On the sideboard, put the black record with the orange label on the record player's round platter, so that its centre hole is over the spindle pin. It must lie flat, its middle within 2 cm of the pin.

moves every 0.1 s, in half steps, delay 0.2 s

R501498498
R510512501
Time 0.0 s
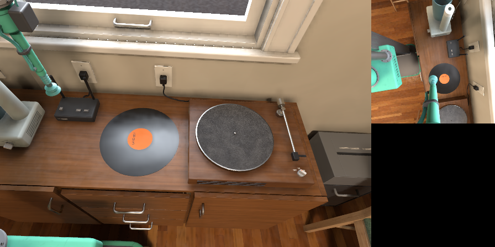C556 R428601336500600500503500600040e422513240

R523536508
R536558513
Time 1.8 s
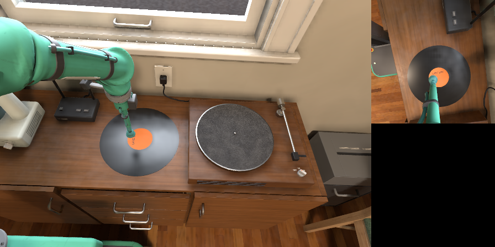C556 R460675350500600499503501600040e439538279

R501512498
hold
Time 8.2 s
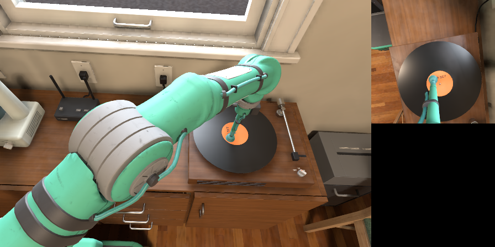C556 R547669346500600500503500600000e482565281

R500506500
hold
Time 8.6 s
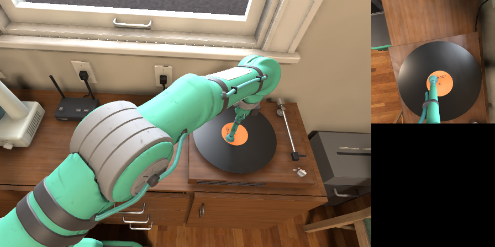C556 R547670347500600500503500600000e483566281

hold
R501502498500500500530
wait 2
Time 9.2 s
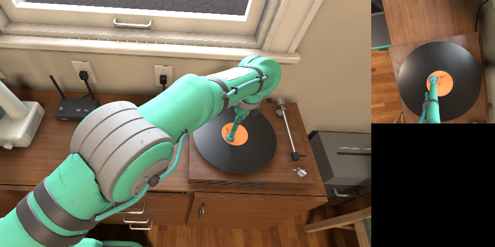C556 R547670346500600500503500600000e483566281

hold
R498484499
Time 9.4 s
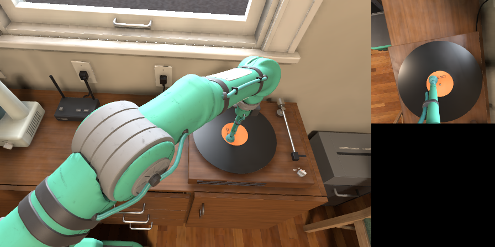C556 R548671346500600500503500600040e483566281

R498460499
R498434495
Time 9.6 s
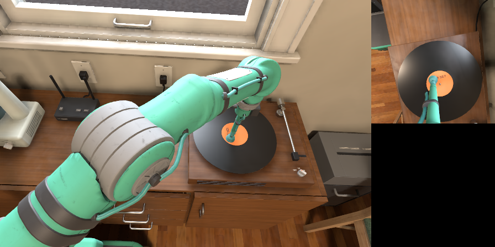C556 R548670346500600500503500600040e482565281

R489414488
R481408481
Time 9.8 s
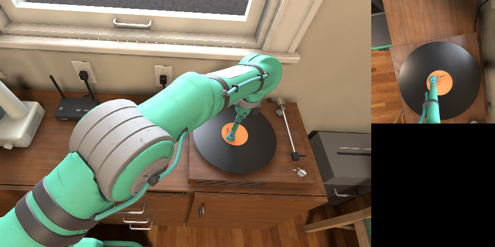C556 R548667347500600500503500600040e482564280

R475406474
R472416471
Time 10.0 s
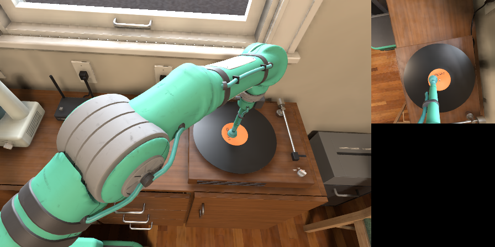C556 R547658345500600500503500600040e480559279

R475430474
R483454483
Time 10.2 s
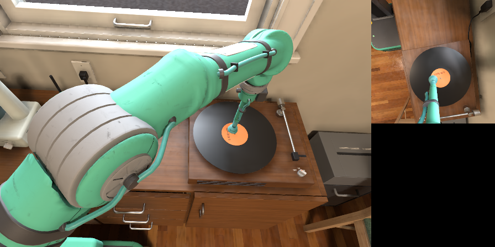C556 R544646342501600501503499600040e475549274

R492480493
hold
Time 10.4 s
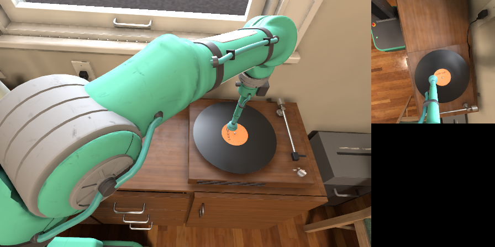C556 R541639340501600501503499600040e473545272

hold
hold
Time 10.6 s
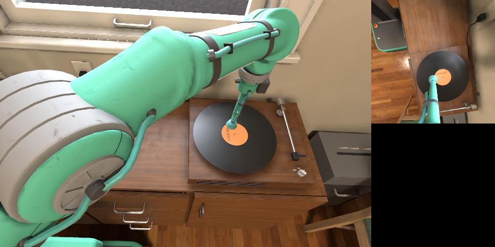C556 R541638340501600500503500600040e473545272

hold
R499496497
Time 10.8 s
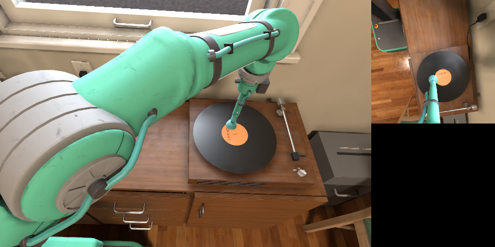C556 R541638340500600500503500600040e474545272

R499494496
hold
hold
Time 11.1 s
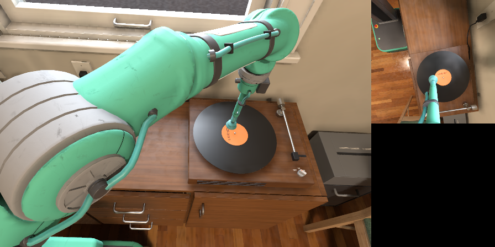C556 R541638339500600500503500600040e474545272

hold
hold
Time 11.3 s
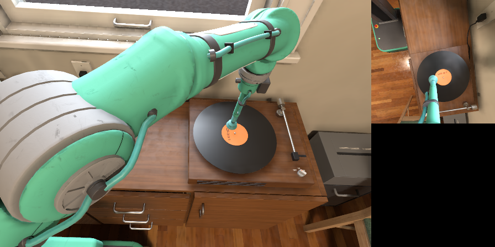C556 R541638339500600500503500600040e473545272

hold
hold
